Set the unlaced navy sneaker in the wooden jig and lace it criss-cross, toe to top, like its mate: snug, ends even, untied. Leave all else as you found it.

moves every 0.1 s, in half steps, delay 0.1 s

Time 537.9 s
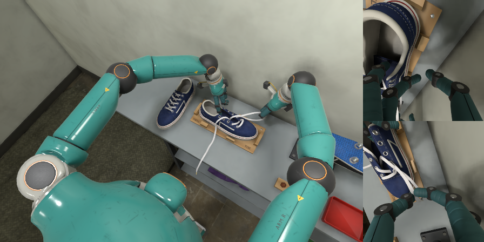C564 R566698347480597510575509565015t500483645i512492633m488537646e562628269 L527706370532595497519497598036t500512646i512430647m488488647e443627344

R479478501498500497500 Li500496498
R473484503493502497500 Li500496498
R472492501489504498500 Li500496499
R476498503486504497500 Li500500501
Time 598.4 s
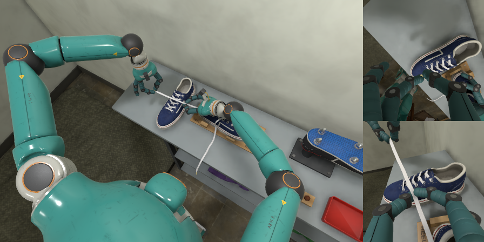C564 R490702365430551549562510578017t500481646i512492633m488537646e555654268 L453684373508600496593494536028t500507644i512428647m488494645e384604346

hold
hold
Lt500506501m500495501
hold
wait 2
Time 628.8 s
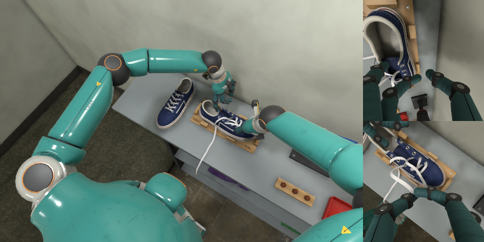C564 R545690325491596527599506512015t500483645i512492634m488537646e571594251 L530693365533594501562478575037t500513645i512428647m488489646e441618345

L466504477500534514500
L466506477500534514500
L467506478500534512500
L471510481499530510500
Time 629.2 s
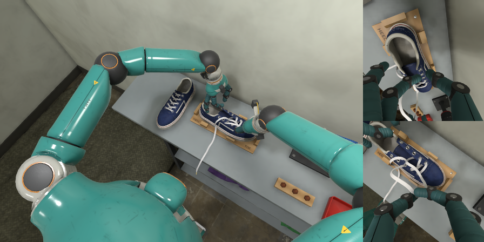C564 R545690325491596527599506512015t500483645i512492634m488537646e571594251 L521694359522597493583486555037t500513645i512428647m488489646e438617346

L483512487500520507500
L491512494499510506500
L496508498
L500504500
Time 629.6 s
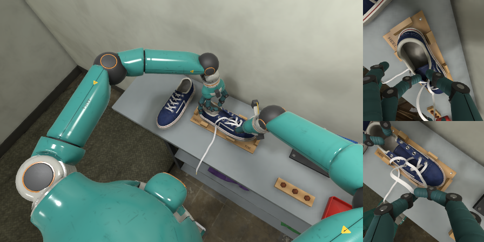C564 R545690325491596527599506512015t500483645i512492634m488537646e571594251 L518696357516598490589490543037t500513645i512428647m488489646e438618346

hold
hold
hold
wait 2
R501502494 L507500503501494497500
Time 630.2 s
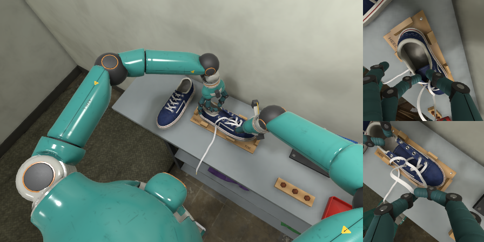C564 R545690325491596527599506512015t500483645i512492634m488537646e571594251 L518697357516598490590490543037t500513645i512428647m488489646e439618346

R502504492500502500500 L513500509501486494500
R506506487498504501500 L521500515500478493500
R506508484499506503500 L528500518500472488500
R508510479499506503500 L532500520501468487500
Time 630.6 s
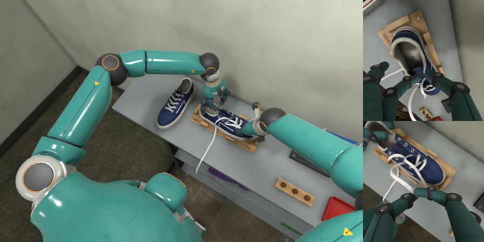C564 R546691322491596526599507509015t500483645i512492634m488537646e573594249 L522697359523597493581485556037t500513645i512428647m488489646e439619346

R508510479498506501500 L531500523501466487500
R509510480498504501500e502494492 L532500520500468488500
R507510481499504503500 L531502518500468488500
R507512481501504502500 L528502518500470488500
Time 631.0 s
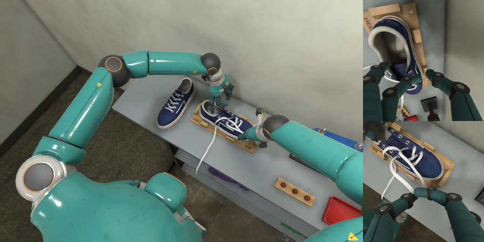C564 R547693318490596526599509506015t500483645i512492634m488537646e574593247 L529697364532595500564479574037t500513645i512428647m488489646e442620345

R507516481502504503500 L524506515501474490500
R506516484505504504500 L515510512500484493500
R506516484504504502500 L508516505
R504514488502502503500 L501520502
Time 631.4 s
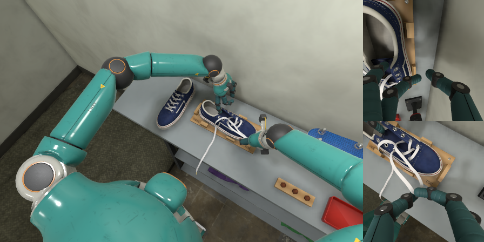C564 R549697314489595529599510503015t500483645i512492634m488537646e576594244 L533699367537593504553476582037t500513645i512428647m488489646e443622345

R502510492502500503500 L500520500
L500516500
R502500499 L500512500
L500506500500498500500
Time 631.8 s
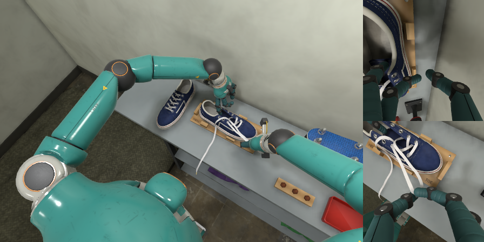C564 R549698313488595530599512503015t500483645i512492634m488537646e577595243 L533702367537593504553476581037t500513645i512428647m488489646e444624344

hold
R500500500
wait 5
R497498502500502500500
R494496502497506499500
